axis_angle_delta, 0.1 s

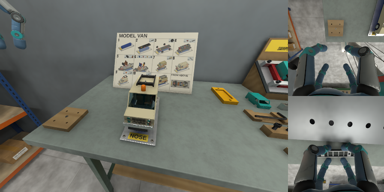R 181 -798 12, 1 0 -100, -79 -61 -1, 36, tips 0 -24 123, 25 0 123, 0 25 123, -26 0 123. L 353 279 239, 0 0 -100, 58 -81 0, 60, tips 0 37 123, 37 0 123, 0 -37 123, -37 0 123. Base. Head 1 32. Camera 165 2 250, 85 1 -53, 1 -100 0

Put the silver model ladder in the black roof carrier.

right position: 0.1 0.1 -0.4; rotation: 0.91 -0.29 0.29 0.2; gripper: 2.9; thumb: 0.0 0.4 0.0; index: -0.4 0.0 0.0; middle: 0.0 -0.4 0.0; ring: 0.3 0.0 0.0
left position: 0.0 -0.1 0.0; rotation: 0.71 0.70 0.01 0.1; gripper: 6.0; index: 0.0 0.0 0.0; middle: 0.0 0.0 0.0; ring: 0.0 0.0 0.1
base: 0.0 0.0 0.0
head: -0.1 0.0
